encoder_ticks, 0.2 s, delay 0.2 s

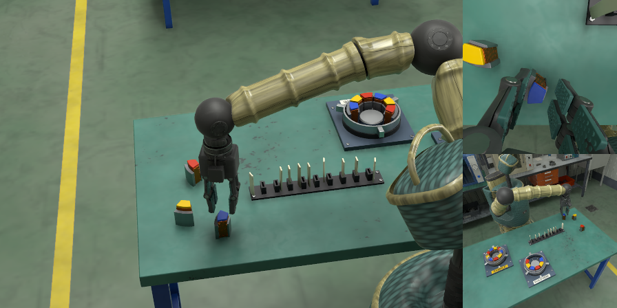R joints 132 16 65 100 129 76 112, 647 99 90, -1 0 -100, -67 -74 1, 35. Torso joints 403. Base. Camera -492 737 1234, 68 -40 -61, -54 -84 -6
3549,2228,2792,3183,3519,2909,3323,35,403,0,0,2048

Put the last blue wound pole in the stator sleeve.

3536,2224,2778,3197,3505,2884,3337,35,403,0,0,2048
